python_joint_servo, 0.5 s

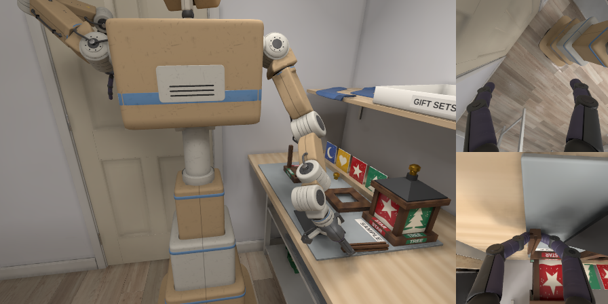R joints -24 23 -137 61 13 -87 137, -332 -428 26, 0 -61 -79, 100 0 0, 11, tips 0 -9 145, 0 18 146. L joints 151 50 -134 135 -70 31 -150, 273 332 408, -1 0 -100, -72 -70 1, 126, tips 0 75 146, 0 -74 147. Torso joints 666. Base. Camera -813 -12 543, 93 -12 -36, -13 -99 -1
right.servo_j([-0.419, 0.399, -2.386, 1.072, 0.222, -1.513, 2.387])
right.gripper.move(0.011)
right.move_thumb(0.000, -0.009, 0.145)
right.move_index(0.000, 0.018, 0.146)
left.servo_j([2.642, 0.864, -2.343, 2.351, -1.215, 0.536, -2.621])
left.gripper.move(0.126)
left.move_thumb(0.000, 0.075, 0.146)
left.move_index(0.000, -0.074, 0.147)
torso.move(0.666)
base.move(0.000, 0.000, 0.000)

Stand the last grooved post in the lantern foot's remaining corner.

right.servo_j([-0.370, 0.500, -2.296, 1.401, 0.396, -1.592, 2.496])
right.gripper.move(0.000)
right.move_thumb(0.000, 0.005, 0.138)
right.move_index(0.000, -0.008, 0.135)
